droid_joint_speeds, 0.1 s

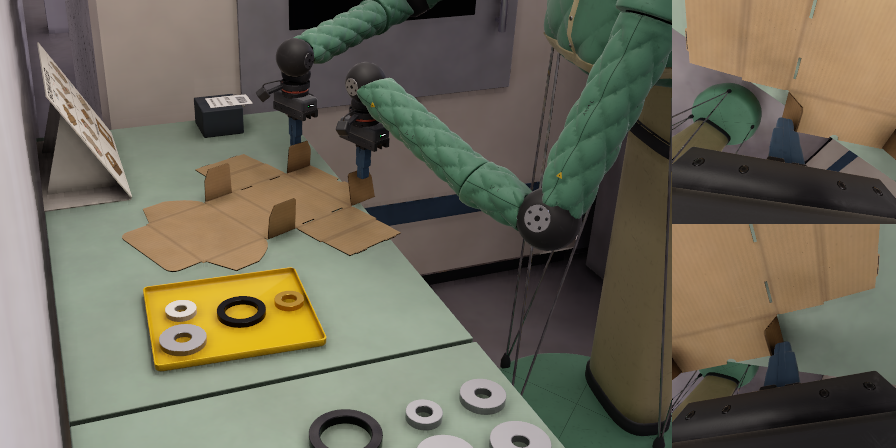R joints 37 49 -58 104 55 -86 14, 689 -295 75, 1 0 -100, 54 -84 0, 0. L joints 22 10 -52 107 24 -110 91, 564 -93 75, 1 0 -100, 54 -84 1, 0. Torso joints 885. Base. Camera 928 1638 875, -15 -87 -47, -99 17 1

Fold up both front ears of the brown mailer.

[-0.11, 0.16, 0.03, 0.08, 0.03, 0.10, -0.05, 1.00, 0.24, 0.24, -0.14, -0.01, 0.27, 0.19, -0.83, 0.86, 0.001, 0.000, -0.001, -0.01]
